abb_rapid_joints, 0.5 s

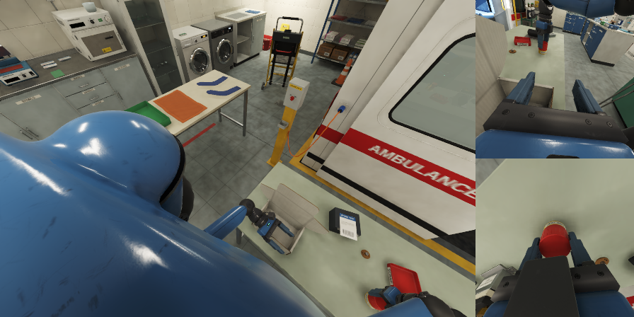R joints 35 7 84 0 -91 166, 404 -444 54, 0 0 -100, 37 93 0, 55. L joints -8 -17 94 77 -79 80, 317 -31 146, 2 -96 -26, -100 -2 0, 75. Torso joints 822. Base. Camera 87 48 920, 46 39 -80, 65 -76 0
T_ROB_R: MoveAbsJ [35.1,6.5,84.2,-0.1,-90.8,166.4], vmax, fine, tool0;
T_ROB_R: g_MoveTo 54.8;
T_ROB_L: MoveAbsJ [-7.6,-16.5,94.5,76.7,-78.6,80.4], vmax, fine, tool0;
T_ROB_L: g_MoveTo 75.0;
Set_torso [822.3];
Set_base [0.0,0.0,0.0];

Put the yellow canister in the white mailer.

T_ROB_R: MoveAbsJ [35.1,6.5,84.1,-0.1,-90.7,161.8], vmax, fine, tool0;
T_ROB_R: g_MoveTo 69.8;
T_ROB_L: MoveAbsJ [-7.6,-16.5,94.4,76.7,-78.6,80.3], vmax, fine, tool0;
Set_base [-0.1,0.0,0.0];
